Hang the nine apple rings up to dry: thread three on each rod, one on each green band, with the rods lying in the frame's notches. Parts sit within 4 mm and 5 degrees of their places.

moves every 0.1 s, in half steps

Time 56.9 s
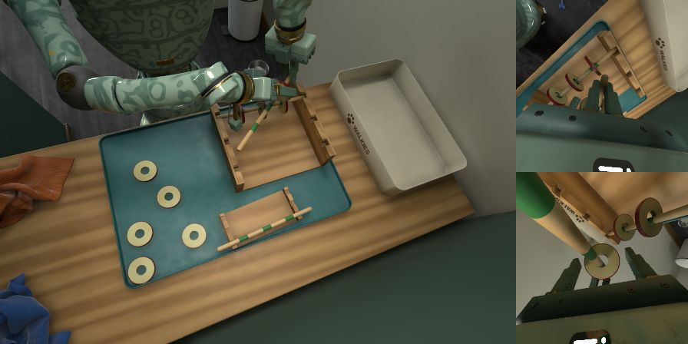C569 R535639356574555538433563539080e423623338 L541637367522597487584474452010e571584434

R498498501
R493494498
R485488492498498501500
R469480482491496505500
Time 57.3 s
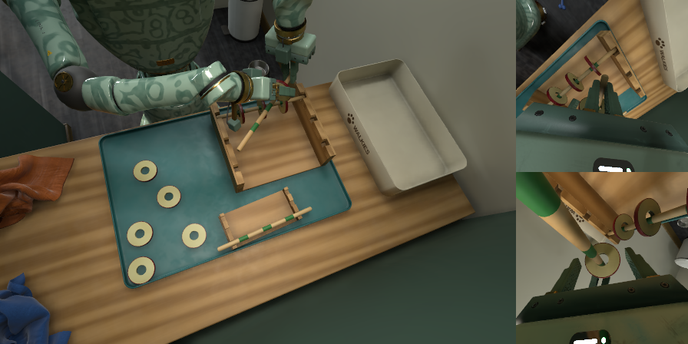C569 R533638356574555538433563538080e422622337 L541637367522597487584474452010e571584434

R453474470482494510500
R437472458473494514500e462442472
R428476449468494518500e456438472
R419486441466494519500e450446473
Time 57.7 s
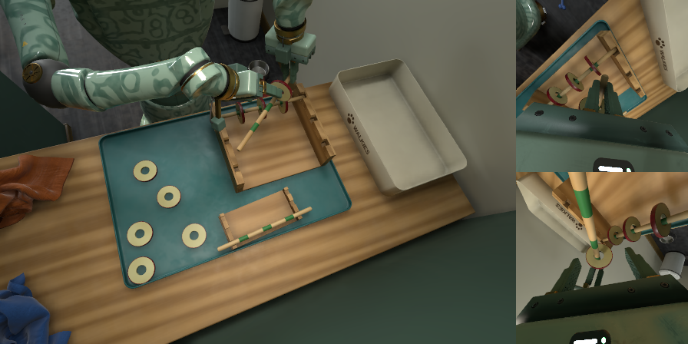C569 R521633347567568530425562524080e414612332 L541637367522597486584474452010e571584434

R416496436468494518500e445458477
R414506430468494518500
R413516428468496518500
R415526426467498516500
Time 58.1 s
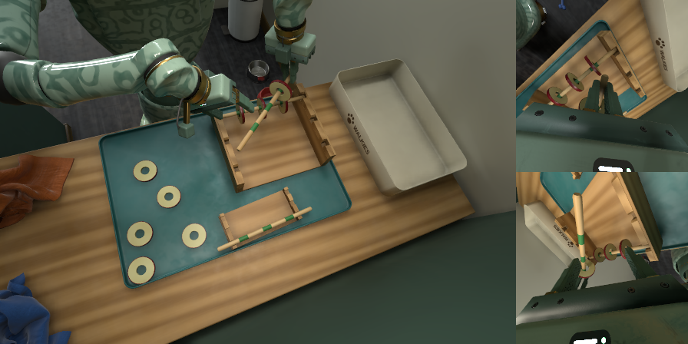C569 R503634333556581515417556508080e402605327 L541637367522597487584474452010e571584434

R419534424467498516500
R421540426467498516500
R424546427468498518500
R429552430468500518500
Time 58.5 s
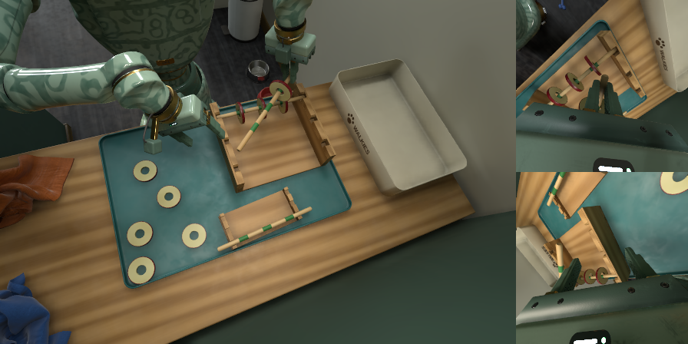C569 R486642317546589496411546494080e390606325 L541637367522597487584474452010e571584434

R434556432467500516500
R439560437465500517500
R443560442463502517500
R451558448463502515500
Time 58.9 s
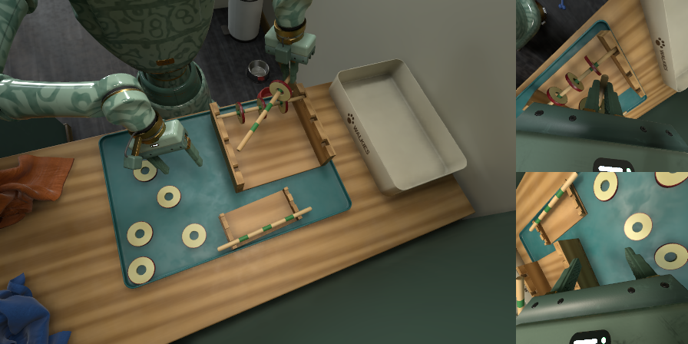C569 R473654304535590473406532485080e382610325 L541637367522597487584474452010e571584434

R457556455463502515500
R463552461465502517500e492516500
R469548468465502517500e500514500
R477542473463502515500
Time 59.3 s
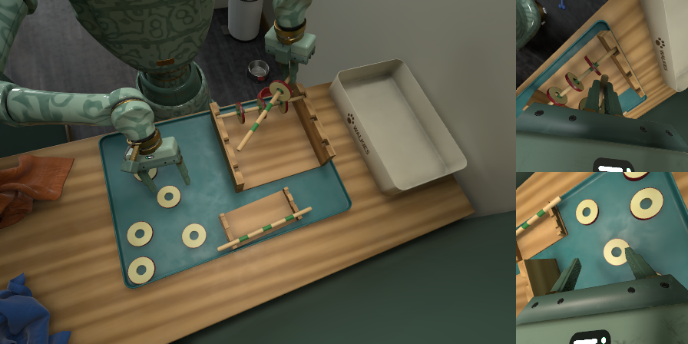C569 R465665295524584451403516480080e379614325 L541637367522597486584474452010e571584434

R482536481463502515500
R485530486467502514500
R491526490474502510500
R496520495485502507500
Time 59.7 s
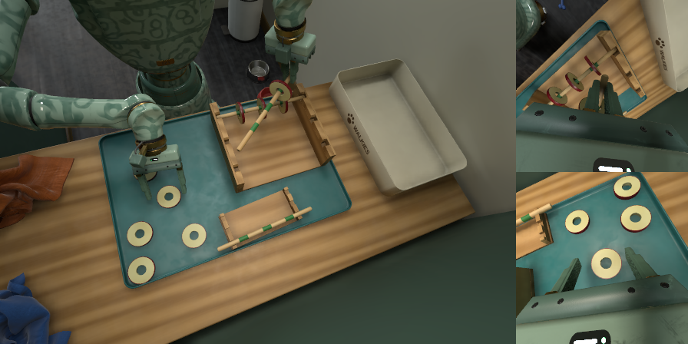C569 R462672292516572432402501479080e382618326 L541637367522597486584474452010e571584434

R497516497
R498508501498500501500
hold
hold
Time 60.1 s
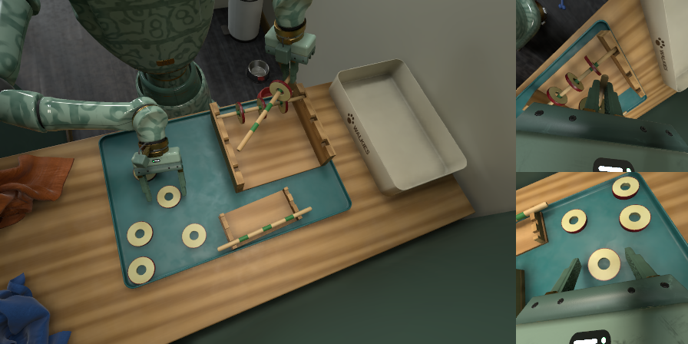C569 R462675292514570430402499479080e383620326 L541637367522597487584474452010e571584434

hold
R500508500
R502518499502500499500
R500522500
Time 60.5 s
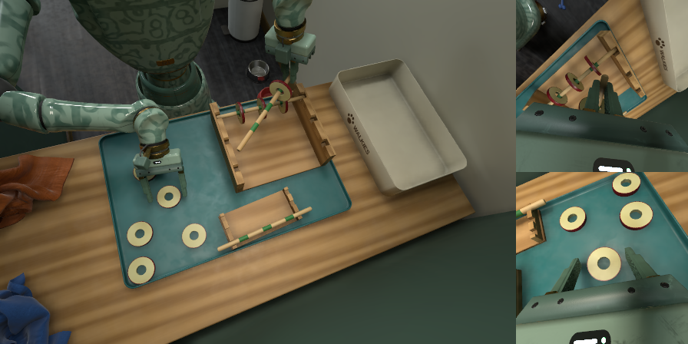C569 R462676291514570430402499479080e383621326 L541637367522597487584474452010e571584434

R500518500
hold
hold
hold
R498500501500500500494
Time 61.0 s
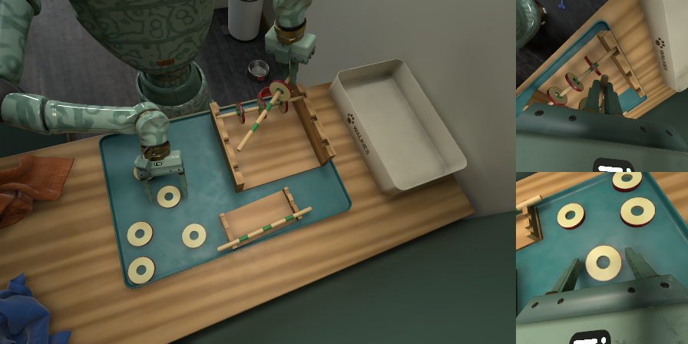C569 R462679291514571431402499479080e384622326 L541637367522597487584474452010e571584434

hold
hold
hold
R501500502500500500487
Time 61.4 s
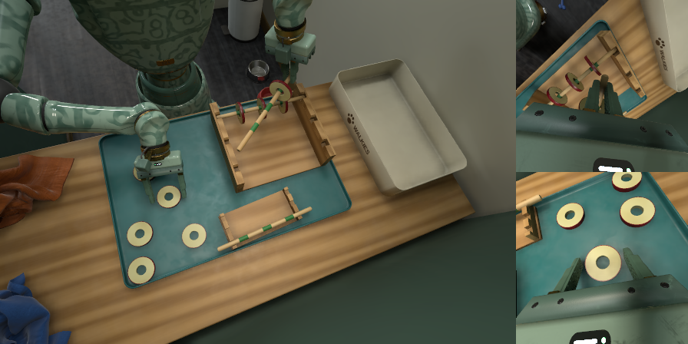C569 R462679291514571431402499479074e384622326 L541637367522597487584474452010e571584434

hold
R501500502500500500497
hold
hold
hold
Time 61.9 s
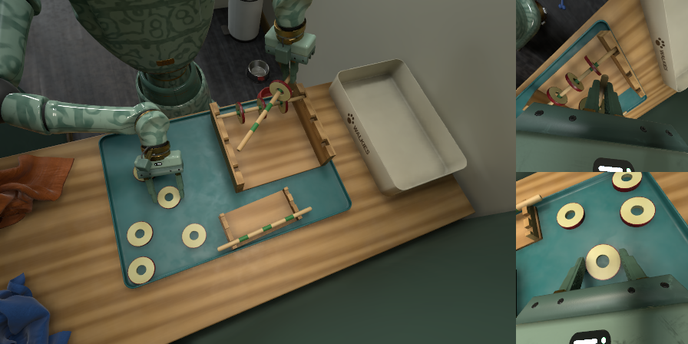C569 R462679291514571431402499479061e384622326 L541637367522597487584474452010e571584434

R500492500502500499500
R502484501503500497500
R506476500512502492500
R511472503521504487500
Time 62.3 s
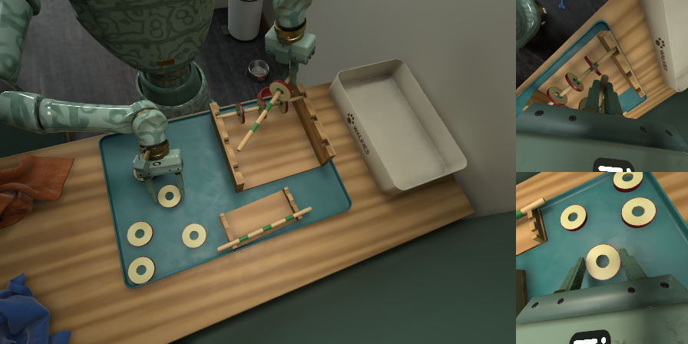C569 R463676291516574435402504480061e383621326 L541637367522597487584474452010e571584434

R518470503528504483500
R525470505532504480500
R533464505533504479500
R540462507533504479500
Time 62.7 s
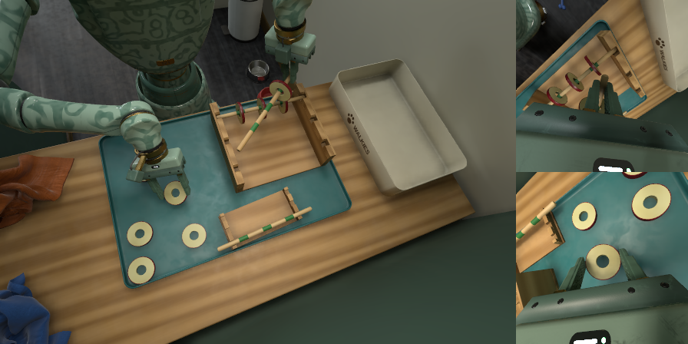C569 R469669292526584453403522487061e382617326 L541637367522597487584474452010e571584434

R545458511533502479500
R550456512533502479500
R554452513535502479500
R554452513536502481500
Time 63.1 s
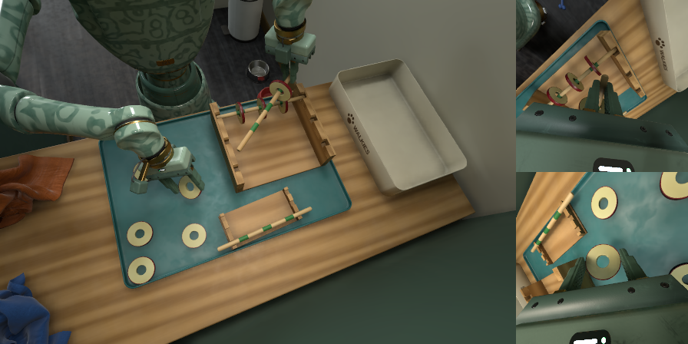C569 R479661294539589474408539496061e387615325 L541637367522597487584474452010e571584434

R555450515534502481500
R555450515533500479500
R553450515533500479500
R549454517533500479500
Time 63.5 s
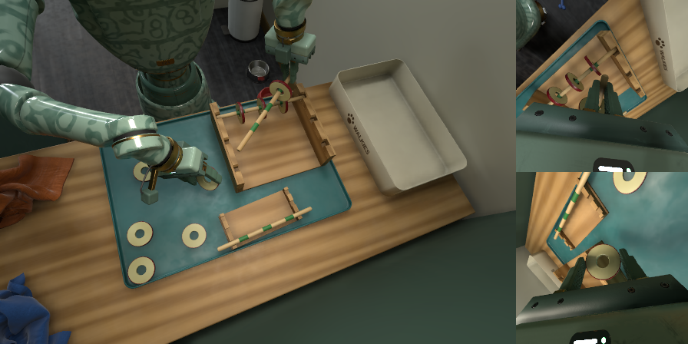C569 R490652297549587493414550507061e395613326 L541637367522597487584474452010e571584434

R545456518533500479500
R541458517534500481500
R534462517534498481500
R531466518533498479500
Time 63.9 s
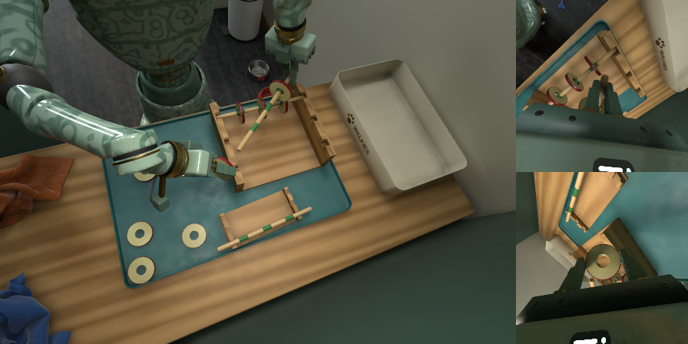C569 R499642301563576517422559522061e403613328 L541637367522597487584474452010e571584434

R524474516533498479500
R519478515533498479500
R515484516532496482500
R513488515526496484500
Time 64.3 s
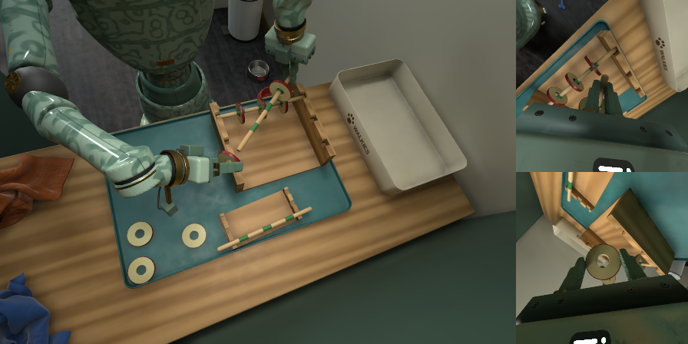C569 R504638304572560535430563535061e408616329 L541637367522597487584474452010e571584434

R510492514518498490500
R508496514509500495500
hold
R501498504
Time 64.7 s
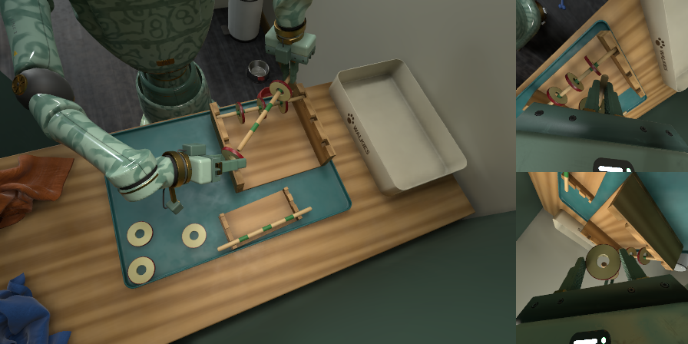C569 R505638306574556538433563538061e409618330 L541637367522597487584474452010e571584434

hold
hold
R503498510
R508496519
R516496531e496500499
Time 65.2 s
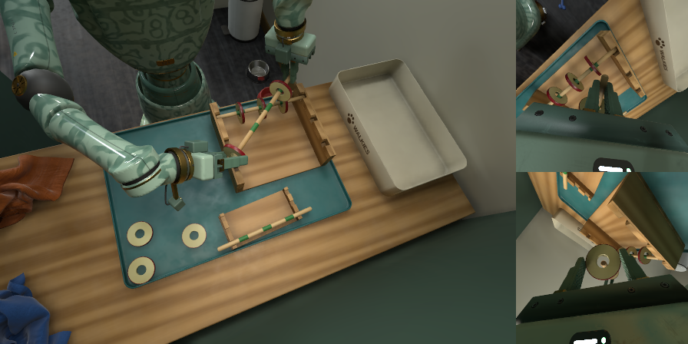C569 R506638307574556538432563538061e409619330 L541637367522597487584474452010e571584434

R523498543e496502499
R530500558
R535500567
R539498574
